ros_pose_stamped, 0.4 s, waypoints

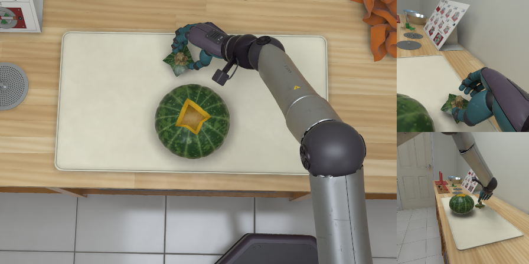R 659 319 80, -15 43 -89, 71 67 20, 37, tips 15 21 124, 21 73 125, 4 73 126, -12 73 121, -28 75 110. Base. Camera 246 274 1425, 17 1 -99, 3 -100 0
pose: {position: {x: 0.6588, y: 0.3186, z: 0.0800}, orientation: {x: -0.366, y: -0.901, z: -0.176, w: 0.154}}
gripper: {position: 0.0374}
thumb: {thumb_x: 0.0153, thumb_y: 0.0205, thumb_z: 0.1244}
index: {index_x: 0.0210, index_y: 0.0731, index_z: 0.1253}
middle: {middle_x: 0.0043, middle_y: 0.0728, middle_z: 0.1255}
ring: {ring_x: -0.0122, ring_y: 0.0730, ring_z: 0.1214}
little: {little_x: -0.0277, little_y: 0.0754, little_z: 0.1096}
base: {forward: 0.0000, left: 0.0000, turn_left: 0.000}

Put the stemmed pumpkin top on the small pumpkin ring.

pose: {position: {x: 0.6675, y: 0.3266, z: 0.0509}, orientation: {x: -0.369, y: -0.899, z: -0.177, w: 0.152}}
gripper: {position: 0.0373}
thumb: {thumb_x: 0.0152, thumb_y: 0.0206, thumb_z: 0.1244}
index: {index_x: 0.0209, index_y: 0.0739, index_z: 0.1252}
middle: {middle_x: 0.0043, middle_y: 0.0736, middle_z: 0.1255}
ring: {ring_x: -0.0121, ring_y: 0.0730, ring_z: 0.1213}
little: {little_x: -0.0276, little_y: 0.0752, little_z: 0.1096}
